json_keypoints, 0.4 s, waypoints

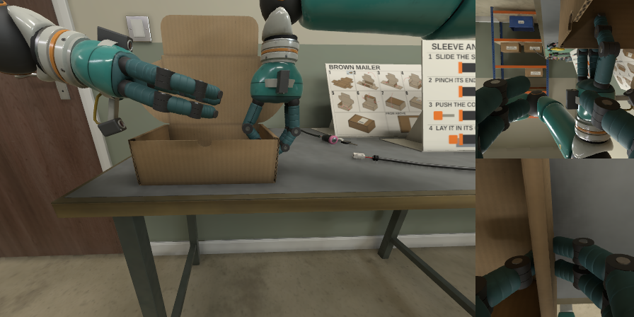R 502 -93 846, 0 1 -100, -4 -100 -2, 3, tips 0 -16 143, 12 4 145, -12 4 144. L 434 17 939, 3 -96 -28, 100 1 5, 44, tips 0 31 146, 12 -29 146, -12 -30 146. Base. Head -4 20. Camera 187 -6 943, 94 -6 -34, -7 -100 0
{"right": {"points": [501.7, -95.2, 966.3, 502.3, -81.8, 846.5, 501.5, -105.1, 846.2], "thumb": [0.0, -16.1, 142.9], "index": [11.5, 4.4, 144.7], "middle": [-11.5, 4.4, 144.5]}, "left": {"points": [430.4, 131.9, 972.3, 465.3, 17.1, 940.3, 401.7, 16.3, 937.4], "thumb": [0.0, 31.1, 145.6], "index": [11.5, -29.5, 146.3], "middle": [-11.5, -29.9, 146.2]}, "base": [0.0, 0.0, 0.000], "head": [-0.068, 0.350]}

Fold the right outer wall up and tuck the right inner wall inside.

{"right": {"points": [501.9, -96.1, 962.0, 502.0, -85.2, 842.1, 501.2, -105.2, 841.9], "thumb": [0.0, 3.3, 134.6], "index": [11.5, -14.0, 134.8], "middle": [-11.5, -17.0, 132.4]}, "left": {"points": [396.2, 58.9, 934.3, 453.2, -49.9, 916.7, 391.9, -64.7, 923.6], "thumb": [0.0, 30.8, 145.6], "index": [11.5, -29.7, 146.1], "middle": [-11.5, -30.1, 147.1]}, "base": [0.0, -0.1, 0.000]}
